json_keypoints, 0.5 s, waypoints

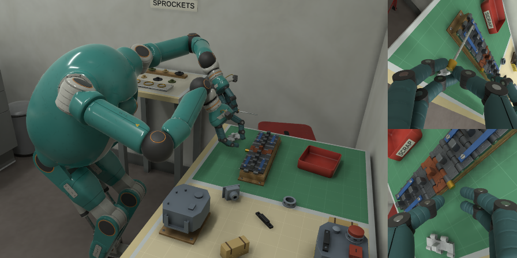R 587 -17 69, 61 7 -79, -53 -70 -47, 22, tips 0 -20 145, 12 19 147, -12 19 147. L 538 169 103, 61 -35 -71, 37 -67 65, 0, tips 0 8 145, 12 -14 147, -12 2 144. Base. Camera 738 -1139 675, -24 86 -45, 96 28 2
{"right": {"points": [514.0, -24.6, 164.0, 598.0, -2.1, 78.7, 575.7, -31.4, 59.1], "thumb": [0.0, -19.9, 145.2], "index": [11.5, 18.9, 146.5], "middle": [-11.5, 18.9, 146.5]}, "left": {"points": [464.6, 211.6, 188.3, 541.5, 162.7, 109.6, 534.1, 176.1, 96.6], "thumb": [0.0, 7.9, 144.6], "index": [11.5, -13.8, 146.6], "middle": [-11.5, 2.1, 144.0]}, "base": [0.0, 0.0, 0.000]}

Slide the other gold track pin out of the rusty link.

{"right": {"points": [515.2, -21.7, 159.8, 599.4, 0.9, 74.8, 576.9, -28.6, 55.1], "thumb": [0.0, -20.2, 145.2], "index": [11.5, 18.8, 146.2], "middle": [-11.5, 18.8, 146.2]}, "left": {"points": [470.3, 260.8, 207.2, 548.0, 212.3, 128.9, 540.7, 225.8, 116.0], "thumb": [0.0, -2.3, 139.9], "index": [11.5, 0.3, 140.5], "middle": [-11.5, 6.8, 141.7]}}
